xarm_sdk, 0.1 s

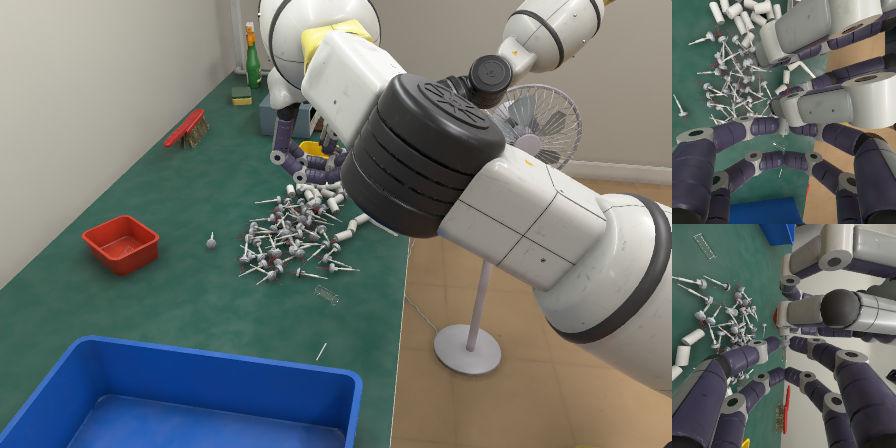R 831 175 197, 61 71 -34, 27 22 94, 12, tips 30 -18 234, 29 20 234, -29 10 234, -29 -9 234. L 780 255 186, -16 -6 -99, -86 -48 17, 13, tips 29 19 210, 29 -20 210, -29 -11 210, -29 11 211. Camera 249 948 663, 50 -67 -56, -80 -60 0
right.set_servo_cartesian([831.3, 175.1, 197.0, 110.0, -3.2, 138.0])
right.set_gripper_position(51)
right.move_thumb(29.7, -18.0, 233.8)
right.move_index(29.5, 19.8, 233.6)
right.move_middle(-29.5, 10.0, 233.7)
right.move_ring(-29.5, -8.8, 233.6)
left.set_servo_cartesian([780.0, 254.7, 185.6, 170.2, 1.3, -60.8])
left.set_gripper_position(56)
left.move_thumb(29.1, 19.3, 210.2)
left.move_index(29.5, -19.6, 210.0)
left.move_middle(-29.5, -11.1, 210.5)
left.move_ring(-29.5, 10.7, 210.6)

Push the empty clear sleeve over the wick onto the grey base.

right.set_servo_cartesian([831.1, 175.2, 197.6, 109.9, -3.3, 138.0])
right.set_gripper_position(0)
right.move_thumb(29.8, 6.7, 222.0)
right.move_index(29.5, -16.5, 216.7)
right.move_middle(-29.5, -23.7, 215.0)
right.move_ring(-29.5, 25.7, 213.9)
left.set_servo_cartesian([779.2, 255.7, 185.5, 171.8, 1.2, -60.8])
left.set_gripper_position(0)
left.move_thumb(29.1, 18.3, 209.0)
left.move_index(29.5, -17.0, 209.1)
left.move_middle(-29.5, -8.4, 209.2)
left.move_ring(-29.5, 7.0, 208.7)
